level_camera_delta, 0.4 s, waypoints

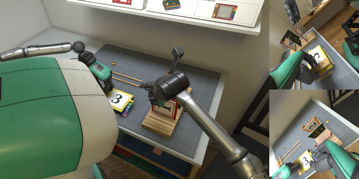R 13 457 457, -69 43 58, 65 72 23, 4, tips 15 33 124, 15 61 125, 6 43 74, -10 41 66, -21 39 60. L -178 593 594, 1 100 0, -88 1 48, 20, tips 15 -30 124, 23 -65 126, 6 -65 125, -10 -43 56, -22 -42 51. Base. Camera 667, -4 71 70, 100 6 0

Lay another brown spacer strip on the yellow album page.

R569479522512464463500t500501500i499500500m500500500r500500500l500500500 L500500500500500500486t502488497i499506498m501505498r500501500l501501501 B500500500
